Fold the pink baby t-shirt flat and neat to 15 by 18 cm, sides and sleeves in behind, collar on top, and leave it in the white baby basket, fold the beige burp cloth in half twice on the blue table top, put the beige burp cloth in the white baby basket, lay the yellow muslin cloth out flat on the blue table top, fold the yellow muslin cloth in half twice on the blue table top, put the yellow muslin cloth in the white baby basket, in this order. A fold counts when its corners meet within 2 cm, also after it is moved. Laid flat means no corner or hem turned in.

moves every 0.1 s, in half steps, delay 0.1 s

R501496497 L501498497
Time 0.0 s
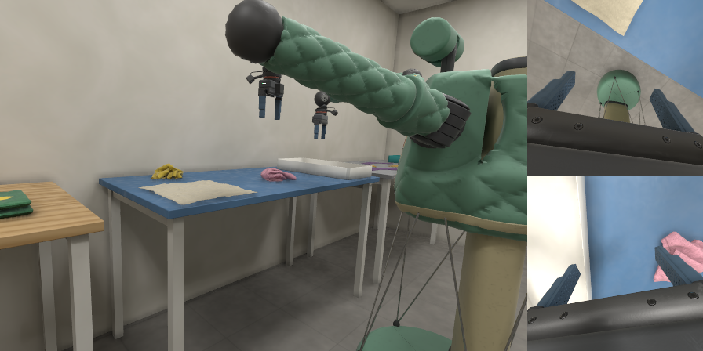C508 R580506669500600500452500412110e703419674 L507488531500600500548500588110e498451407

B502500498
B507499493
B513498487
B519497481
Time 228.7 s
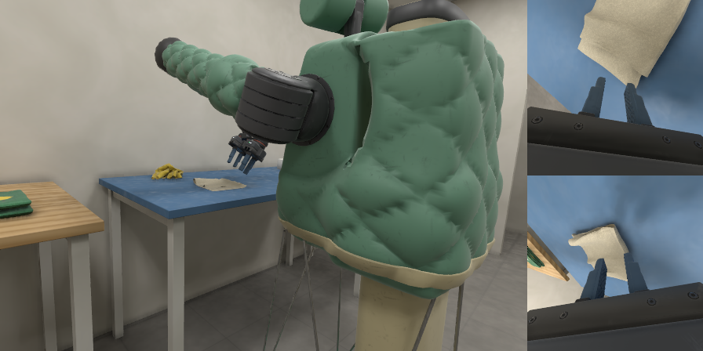C508 R466539604465582454571555544027e610485618 L480544566456586475541544580030e426442496

R520484508499518485500 L476494483521472492500
R521484508501518484500 L477494484521472492500
R520484506501520484500 L476494483521472492500
R520484506501522484504e502484499 L477494484520472491504
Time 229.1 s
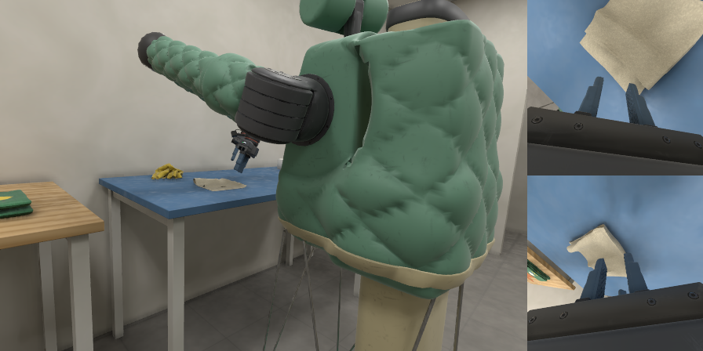C508 R471536607469586460584544530027e613482618 L473543563467593482522526594039e416442487

R521482508501522484500e504478498 L477494484518472491500
R523484507501524484505 L477496484516472492500
R523484507503526483500 L477496484516472492500e469510468
R523482507503528483500 L477496484514472493503
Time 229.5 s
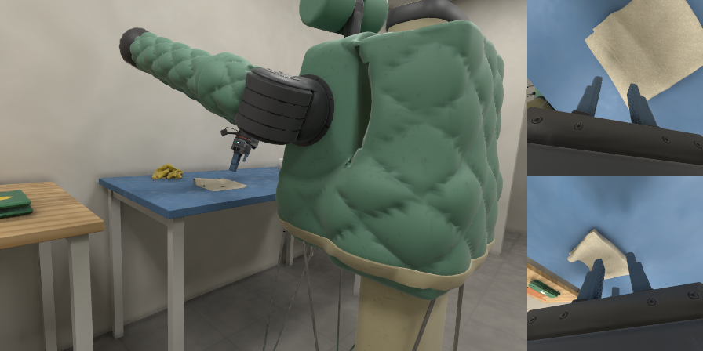C508 R475534608473590466593534516033e616476617 L469543560476596487505515599039e407442477

R525482506503528483500 L477498484512472492500
R525484506503528483503 L477504484512470492500
R522486505503528483500 L475506485512468492500
R520486506504528485500 L475506485512468492500
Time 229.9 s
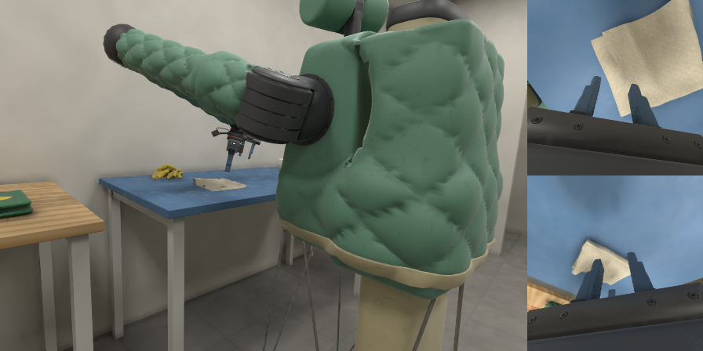C508 R480531610478594473597522495036e619472616 L464544557484598491482506598042e401444469

R518486505505526487500e493484499 L475508485510468493500
R518488505505524487500e493482499 L475510485508468494503
R519488502504524489500 L473510486508466494500
R516488501504522489503 L474512488508468494500e479518475
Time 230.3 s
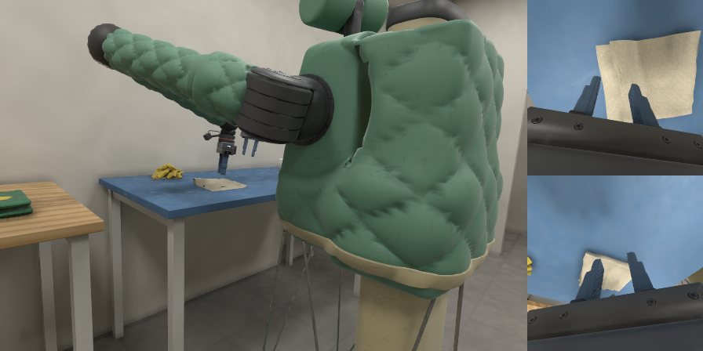C508 R484529612482596480596513477036e621468615 L458546555491599495458501591045e395446461

R515490504504522489500 L476514487507468492500e479520475
R514490502505520491504 L475512485507468492500e479524475
R514490502504518494500 L476512487506470493500e480524476
R512490501504516494500 L481510489506474493500e485522483
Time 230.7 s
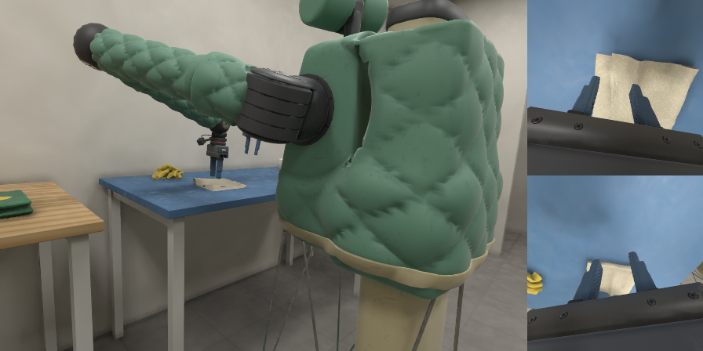C508 R488527613486598486592507461040e622466614 L452550552498600499436500577045e390449454

R509494500502512495500 L488506493505482496500
R505496497503508496500 L490504494501488497500
hold
R501496497
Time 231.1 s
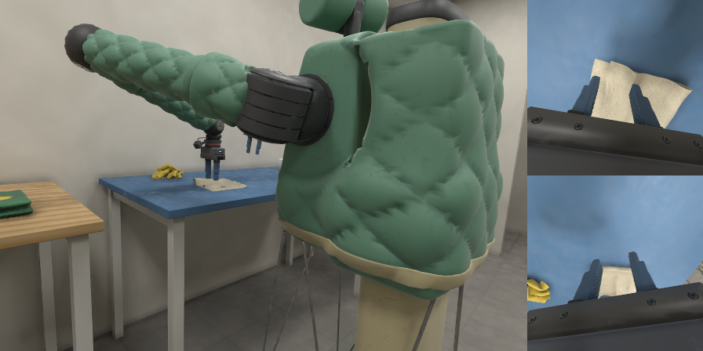C508 R489527613487598488590506456040e622465614 L450551551500600500430500571045e389451451

hold
hold
L498502496503500501500
L496508497
L494516496504500503500
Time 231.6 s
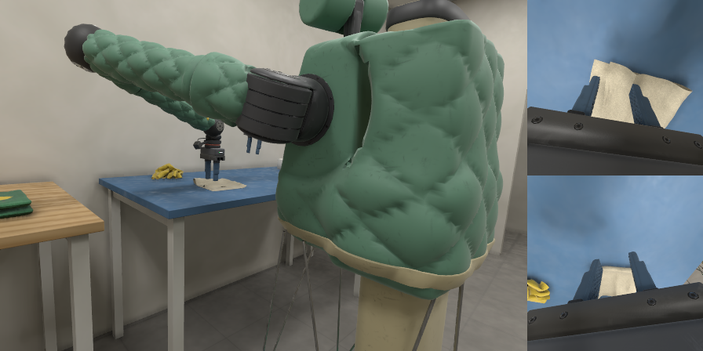C508 R489527613487598488590506456040e622465614 L450552551499600501430499572045e388451451

L494520496504500503497
L496520495504500503500
L496516497
L496514497503500501500
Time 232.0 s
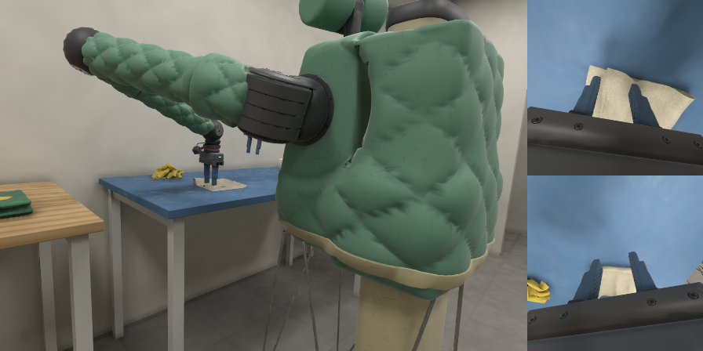C508 R489527613487598488590506456040e622465614 L449557551497600503430496571042e388453451

L499510498
L501508497
L501506497
L499506498
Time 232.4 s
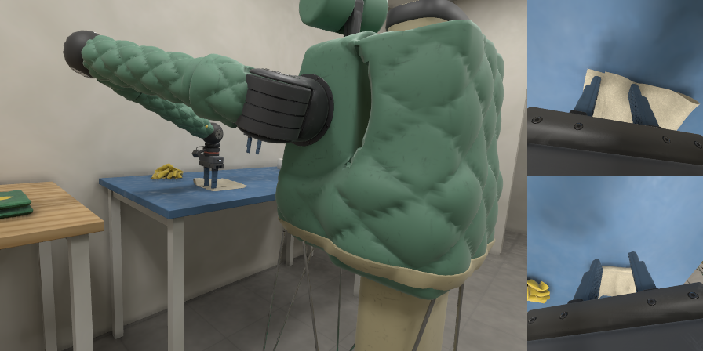C508 R489527613487598488590506456040e622465614 L449560551497600503430496571042e388455451

L499506498
L501504497
L501502497
hold
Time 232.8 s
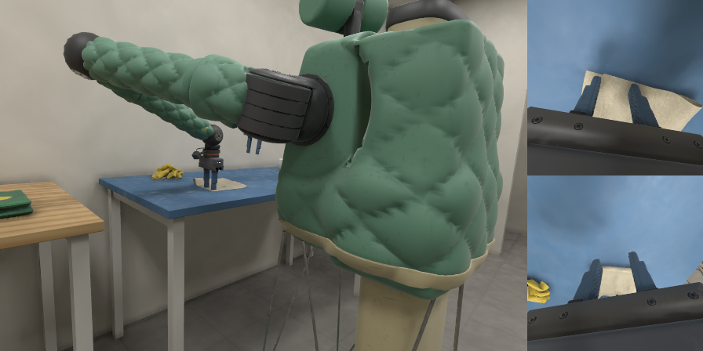C508 R489527613487598488590506456040e622465614 L449561551497600503430496571042e387455451

L501500497500500500497
hold
L502500495500500500494
L504500494
L504498494500500500496
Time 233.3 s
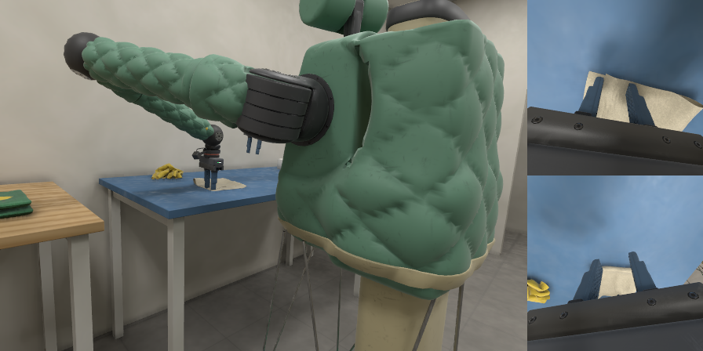C508 R489527613487598488590506456040e622465614 L449561551497600503430496571034e387455451

L504498494
L504500494500500500496
L504498494
L504498494500500500496
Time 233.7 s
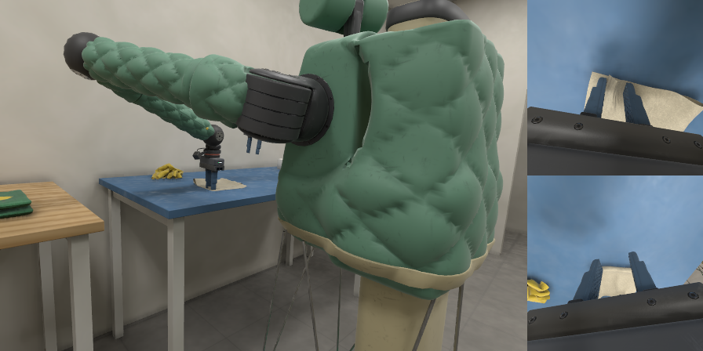C508 R489527613487598488590506456040e622465614 L450561550498600503430496571026e387455451

L504500494
L504498494502500499496
L504498494
L504500494500500500497
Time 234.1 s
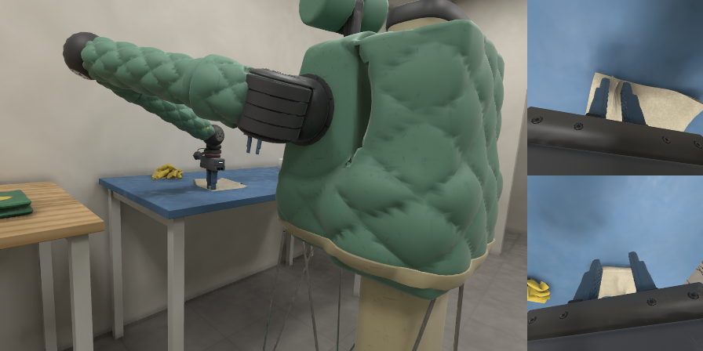C508 R489527613487598488590506456040e622465614 L451561549498600504430496571018e387456451

L504498494
L504498494500500500495
hold
L502498495500500500497
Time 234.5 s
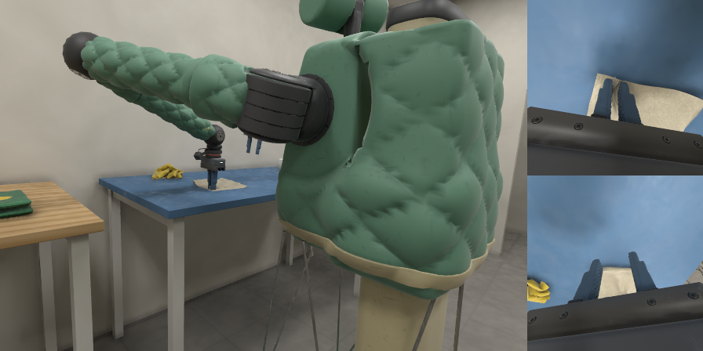C508 R489527613487598488590506456040e622465614 L451561549498600503430496571011e387455451

L504498494
L504498494501500502497
L504498494
L502498495500500500500e505502511
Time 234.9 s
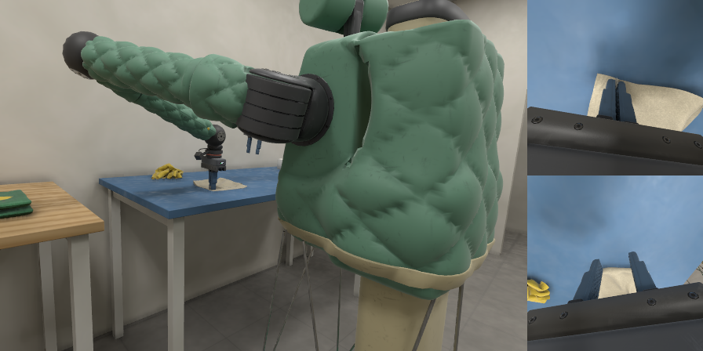C508 R489527613487598488590506456040e622465614 L452561548497600503430495571002e387455451

hold
L501496497
hold
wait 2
L499490498
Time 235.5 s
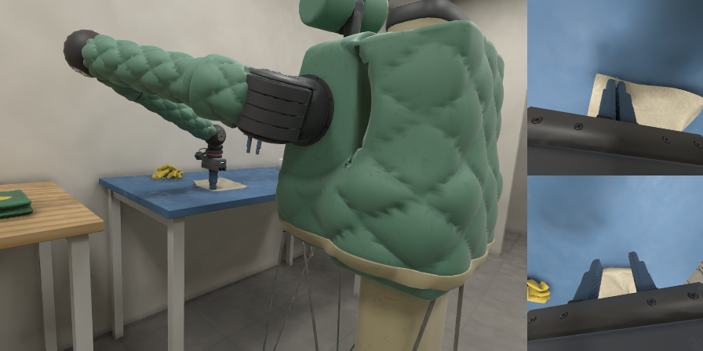C508 R489527613487598488590506456040e622465614 L452561548497600503430496571002e388454451

L499484498
L496474502
L495466503
L493456503
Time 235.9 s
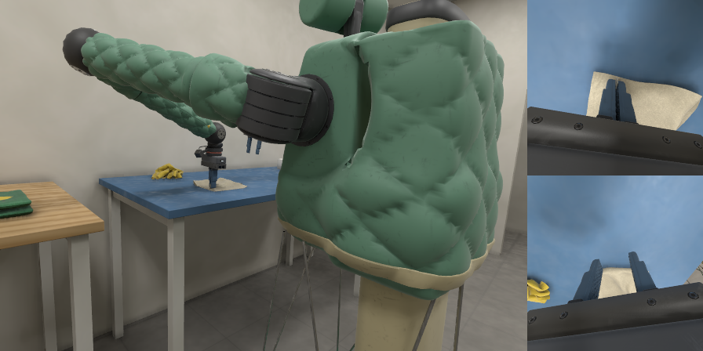C508 R489527613487598488590506456040e622465614 L452557548497600503430496571002e388452450

L494452505
L492448506
L492448506e504484498
L491446504e506480499
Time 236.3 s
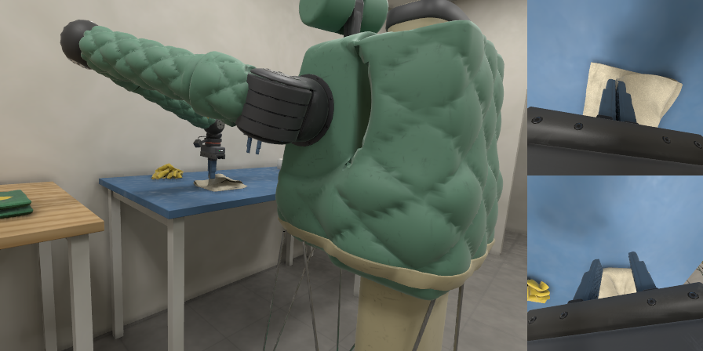C508 R489527613487598488590506456040e622465614 L450547550497600503430496571002e388447447

L494440505
L494430505501500497500
L492422506503500496500
L491412509503500496500e504480489
